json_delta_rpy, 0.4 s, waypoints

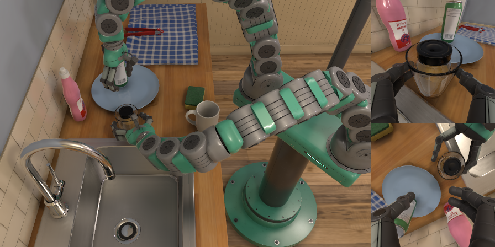R 571 -425 1085, 2 1 -100, 94 34 2, 64, tips 0 -45 144, 12 36 137, -12 36 137. L 608 -359 962, -16 -91 -38, -98 18 0, 84, tips 0 53 145, 12 -46 146, -12 -50 147. Camera 932 310 1847, -41 -47 -78, -75 66 0

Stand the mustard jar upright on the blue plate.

{"right": {"position": {"x": 35.0, "y": 54.5, "z": -26.0}, "rotation": {"roll": 0.2, "pitch": -0.8, "yaw": 0.1}, "grip": 0.42, "thumb": {"thumb_x": 0.0, "thumb_y": 8.8, "thumb_z": -11.5}, "index": {"index_x": 0.0, "index_y": -1.0, "index_z": -2.6}, "middle": {"middle_x": 0.0, "middle_y": -1.0, "middle_z": -2.6}}, "left": {"rotation": {"roll": -0.3, "pitch": 0.2, "yaw": 0.2}, "grip": 0.57, "thumb": {"thumb_x": 0.0, "thumb_y": -6.2, "thumb_z": 0.0}, "index": {"index_x": 0.0, "index_y": 2.1, "index_z": 1.0}, "middle": {"middle_x": 0.0, "middle_y": 8.0, "middle_z": 0.0}}}
